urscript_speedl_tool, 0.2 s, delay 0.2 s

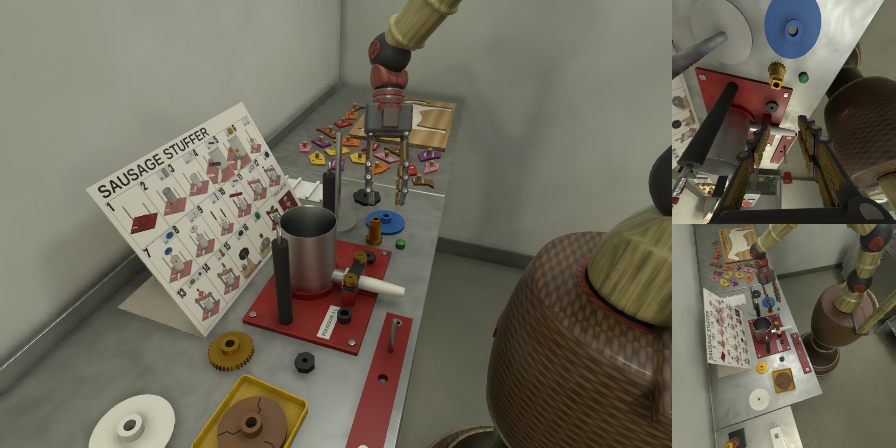R 109 414 687, 0 86 -51, 100 0 -1, 46. Camera 560, 1 58 81, 100 -2 0

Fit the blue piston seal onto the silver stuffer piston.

speedl(in_tool([0.217, 0.038, 0.011, 0.06, 0.00, 0.08]), a=5)
rq_move(167)
